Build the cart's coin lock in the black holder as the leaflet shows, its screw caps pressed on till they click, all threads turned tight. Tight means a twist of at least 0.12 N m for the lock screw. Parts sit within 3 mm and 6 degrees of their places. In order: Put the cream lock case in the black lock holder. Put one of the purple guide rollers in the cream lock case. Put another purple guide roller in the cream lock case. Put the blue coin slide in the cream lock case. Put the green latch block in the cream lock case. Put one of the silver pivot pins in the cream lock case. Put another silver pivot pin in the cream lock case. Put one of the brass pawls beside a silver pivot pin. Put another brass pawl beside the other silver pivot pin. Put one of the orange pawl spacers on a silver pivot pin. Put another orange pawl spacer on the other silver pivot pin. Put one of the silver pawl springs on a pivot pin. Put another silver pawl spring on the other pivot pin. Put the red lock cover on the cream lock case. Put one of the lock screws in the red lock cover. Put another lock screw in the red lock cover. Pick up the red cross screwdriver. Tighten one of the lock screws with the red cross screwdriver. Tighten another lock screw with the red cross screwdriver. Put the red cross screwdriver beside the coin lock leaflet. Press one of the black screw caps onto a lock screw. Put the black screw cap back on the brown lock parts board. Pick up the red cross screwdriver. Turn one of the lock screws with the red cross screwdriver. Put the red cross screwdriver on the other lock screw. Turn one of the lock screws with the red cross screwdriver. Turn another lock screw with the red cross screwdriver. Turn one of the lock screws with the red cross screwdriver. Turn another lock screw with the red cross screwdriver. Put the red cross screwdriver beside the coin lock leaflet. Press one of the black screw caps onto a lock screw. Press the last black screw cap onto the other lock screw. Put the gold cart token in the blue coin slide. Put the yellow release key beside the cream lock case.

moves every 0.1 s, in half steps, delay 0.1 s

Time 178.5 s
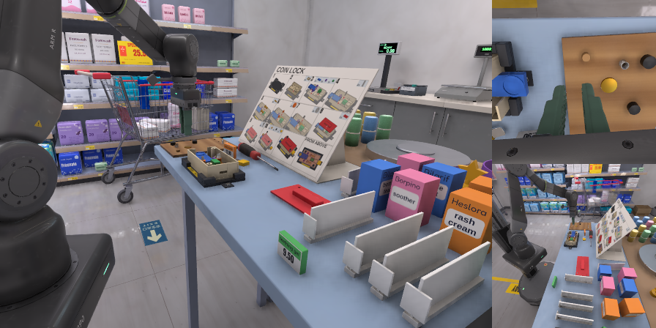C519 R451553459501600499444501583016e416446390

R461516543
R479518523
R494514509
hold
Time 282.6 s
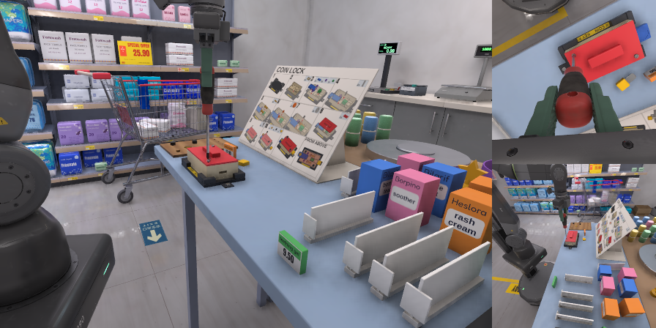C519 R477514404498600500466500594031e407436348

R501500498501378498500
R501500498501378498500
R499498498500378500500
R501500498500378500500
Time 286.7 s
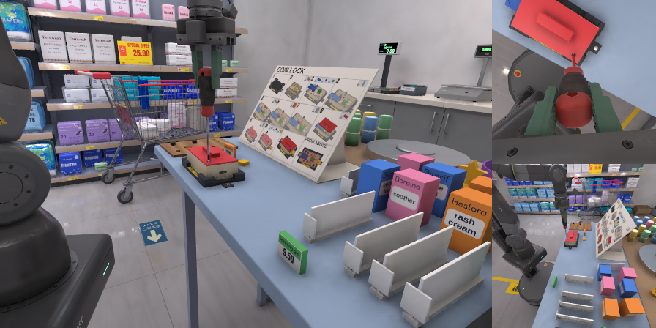C519 R478515404501600501590499457031e406436347

R500496500499404502500
R500502500500384500500
R499500498502380501500
R499500498500380500500
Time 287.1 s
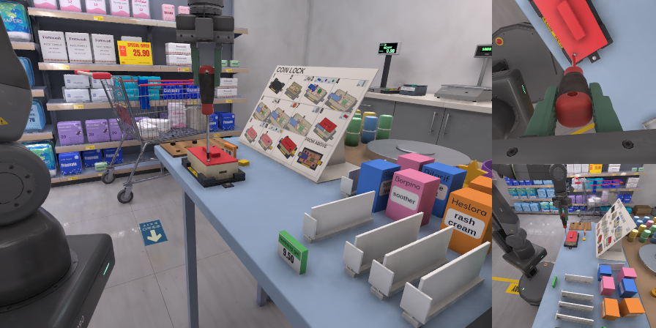C519 R477514404500600501597500525031e406436347

R501500498500380500500
R499500498500378500500
R499500498500378500500
R499500498500378500500
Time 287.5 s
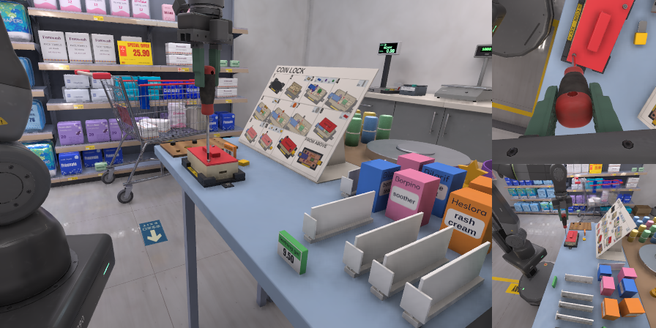C519 R477514404499600501541500591031e407436347

R501500498500380500500
R501500498500380500500
R501500498500378500500
R501500498500378500500
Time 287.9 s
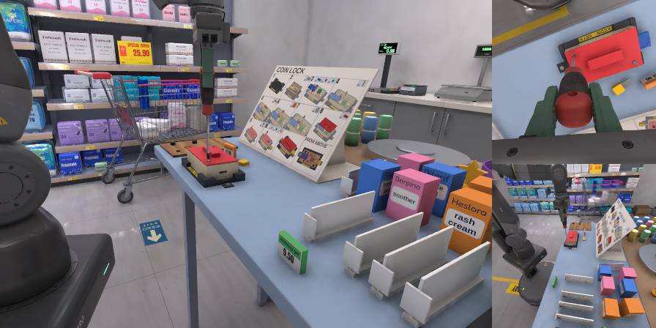C519 R477514403499600500455500590031e407436348

R501498498500378500500
R501500498500378500500
R501500498500380500500
R500500500500380500500
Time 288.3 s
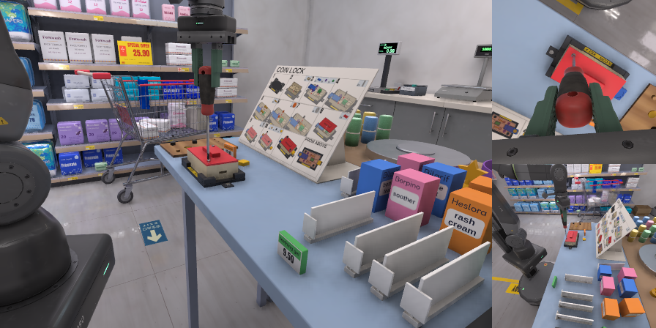C519 R478514403499600499402499521031e407436348

R500500500501378498500
R500500500501378498500
R501498498500378500500
R501498498500380500500
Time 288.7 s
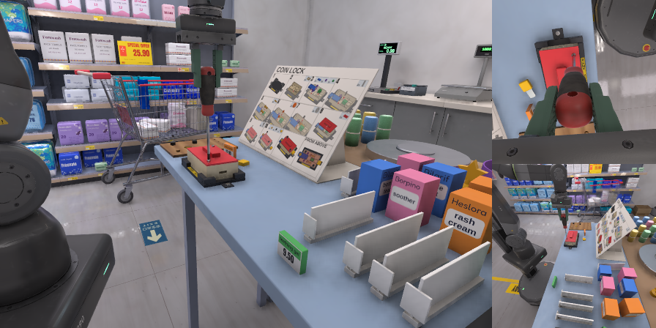C519 R478514403501600499422500437031e407436348

R500500500500390500500
R500506500
R500510500500500500500
R501508498500560500500
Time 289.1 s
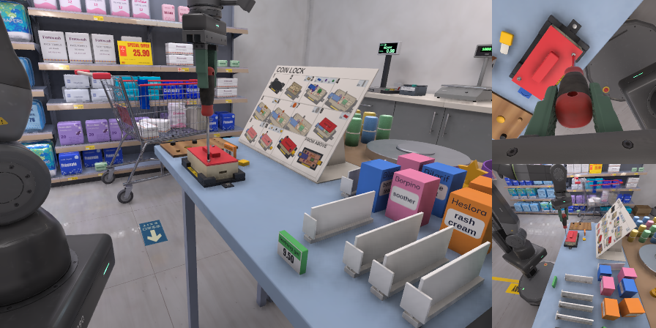C519 R478515404501600499470500405031e407436348

R499508498500600500500
R499508498500618500500
R499508498500620500500
R501508498499622502500
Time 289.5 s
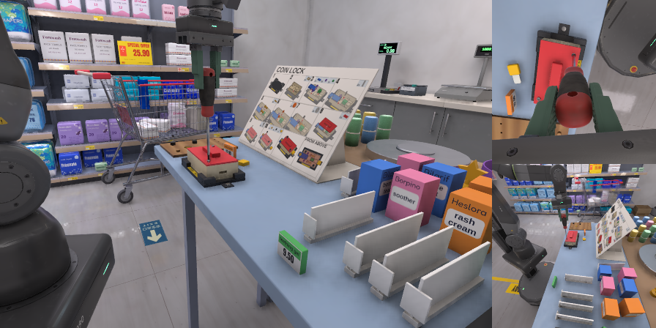C519 R478515403501600499416500446031e407436348

R501508498499622502500
R500508500499622502500
R498508499500622500500
R498508499499622502500
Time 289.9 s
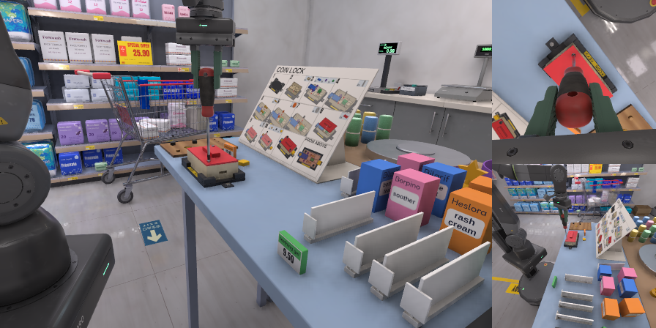C519 R478515403500600499405500530031e407436348

R498508499499622502500
R500508500499622502500
R498508499499622502500
R498508499499622502500
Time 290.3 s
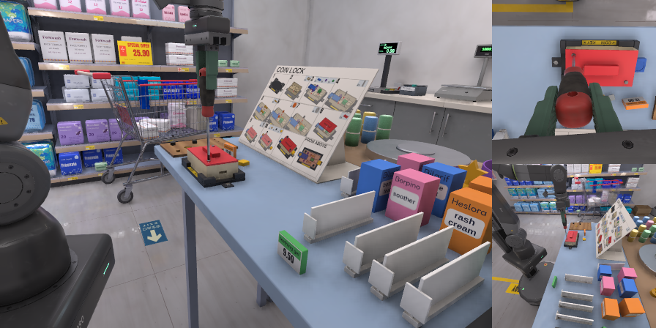C519 R477515404499600500463500593031e407436348

R498508499499622502500
R500508500499622502500
R500508500499622502500
R500508500499622502500
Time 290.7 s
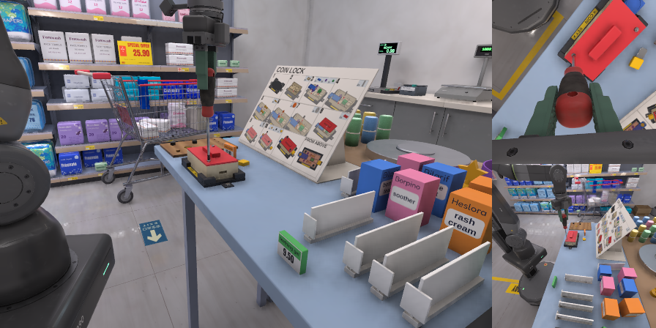C519 R477515404500600501548499588031e407436348

R500508500499622502500
R501508498501622502500
R501508498501622502500
R498508499499622502500
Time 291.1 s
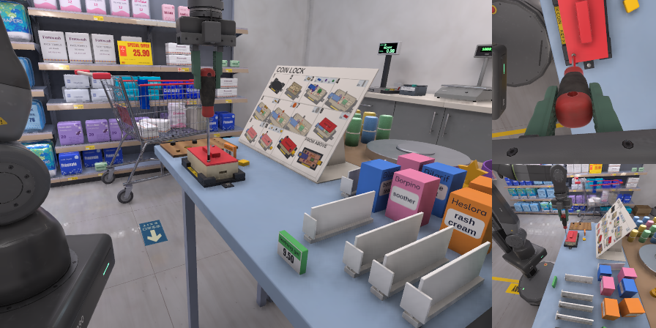C519 R478515404500600501598499519031e407436347

R498508499499614502500
R498508499500574500500
hold
R500508500499506502500
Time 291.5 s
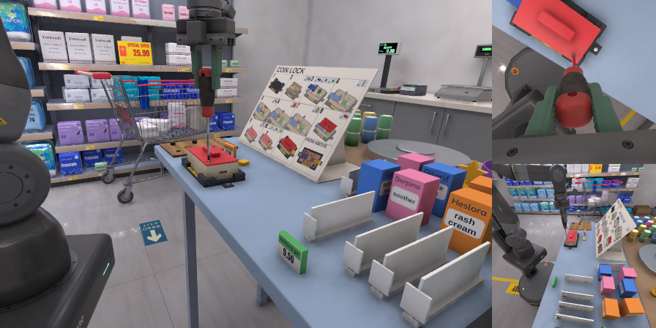C519 R478515404502600501590499457031e406436347

hold
hold
R498498499500500500500
R498490499500488500500
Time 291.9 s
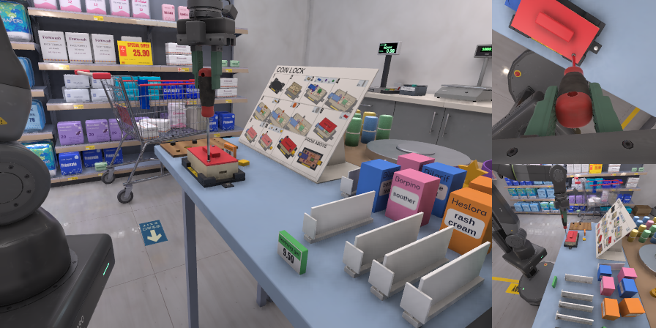C519 R478515404501600501590499456031e406436347

R500490500499448502500
R500496500501404502500
R500502500502384501500
R499500498500380500500
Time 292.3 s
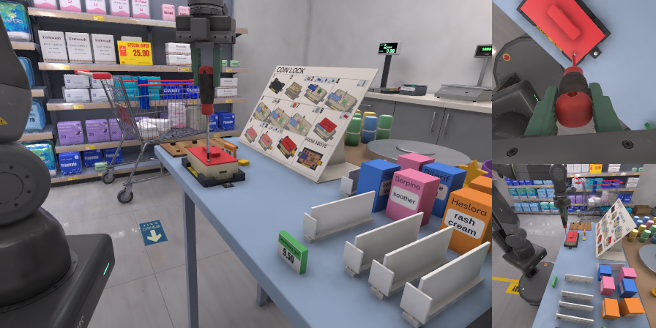C519 R478514404500600501600500503031e407436347

R499498498500378500500
R499500498500378500500
R499500498500380500500
R499500498500380500500
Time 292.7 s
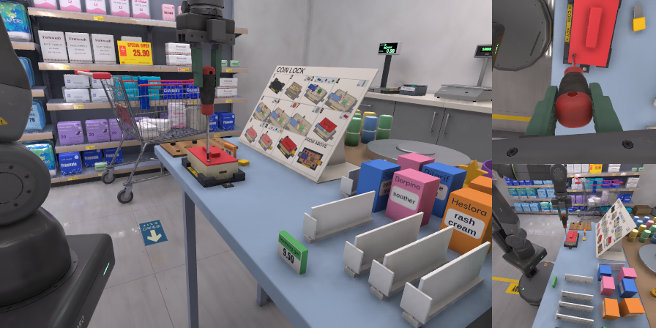C519 R477514404499600501561500580031e407436348

R501500498500378500500
R501500498500378500500
R501500498500378500500
R499500498500380500500
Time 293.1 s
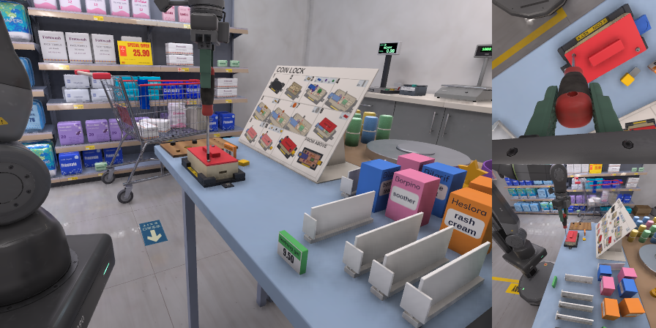C519 R477514404499600500476500597031e407436348

R499500498500380500500
R501500498500378500500
R501500498500378500500
R501500498500378500500
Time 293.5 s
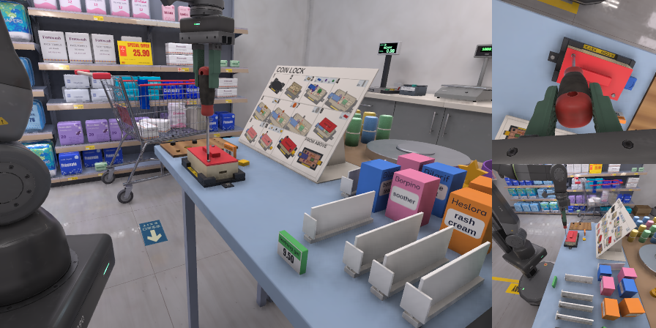C519 R477514403499600499409500542031e407436348

R501498498500378500500
R501498498500380500500
R500500500500380500500
R500500500500378500500
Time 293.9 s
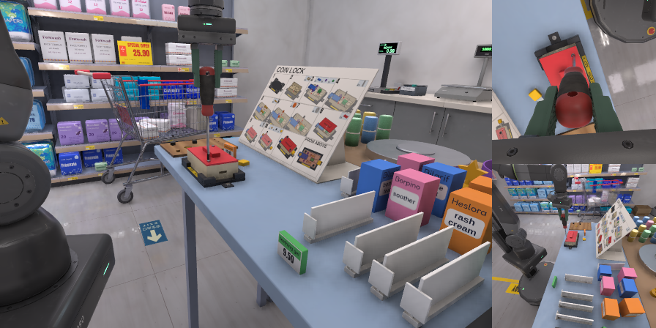C519 R478514403500600498410499456031e407436348

R502500501500378500500
R500500500502388501500
R500506500
R501510498500502500500
